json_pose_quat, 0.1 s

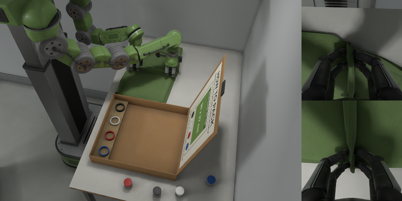R 502 168 20, 0 0 -100, 1 100 0, 4, tips 19 -9 146, 18 11 146, -18 12 145, -18 -9 146. L 303 167 18, 0 0 -100, 1 100 0, 4, tips 18 5 146, 18 -14 146, -18 -11 146, -18 10 145. Base. Camera 640 -914 1220, -14 58 -80, 97 23 0
{"right": {"position": [0.502, 0.168, 0.020], "rotation": [0.001, -0.003, -1.000, -0.001], "gripper": 0.004, "thumb": [0.019, -0.009, 0.146], "index": [0.018, 0.011, 0.146], "middle": [-0.018, 0.012, 0.145], "ring": [-0.018, -0.009, 0.146]}, "left": {"position": [0.303, 0.167, 0.018], "rotation": [0.002, 0.003, 1.000, -0.002], "gripper": 0.004, "thumb": [0.018, 0.005, 0.146], "index": [0.018, -0.014, 0.146], "middle": [-0.018, -0.011, 0.146], "ring": [-0.018, 0.010, 0.145]}, "base": [0.000, 0.000, 0.000]}

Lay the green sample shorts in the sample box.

{"right": {"position": [0.502, 0.167, 0.016], "rotation": [0.001, -0.003, -1.000, 0.001], "gripper": 0.000, "thumb": [0.019, 0.018, 0.130], "index": [0.018, -0.027, 0.120], "middle": [-0.018, -0.025, 0.122], "ring": [-0.018, 0.028, 0.120]}, "left": {"position": [0.302, 0.168, 0.017], "rotation": [0.000, 0.003, 1.000, -0.001], "gripper": 0.000, "thumb": [0.018, -0.021, 0.128], "index": [0.018, 0.025, 0.120], "middle": [-0.018, 0.027, 0.120], "ring": [-0.018, -0.027, 0.120]}}
